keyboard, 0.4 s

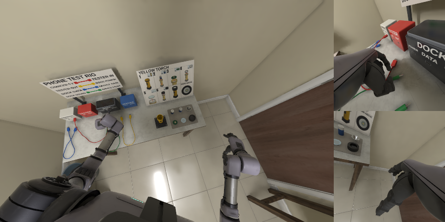R 377 744 61, 0 100 0, 30 0 96, 96, tips 15 -12 123, 26 105 124, 5 106 125, -16 106 122, -40 102 103. L -475 844 233, -5 98 19, 99 3 12, 6, tips 15 -31 109, 22 -62 110, 5 -43 74, -11 -40 66, -27 -37 59. Base. Head 17 69. Camera 876, 0 93 36, 100 0 0

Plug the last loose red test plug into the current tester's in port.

L> d1 f11 w1 x1
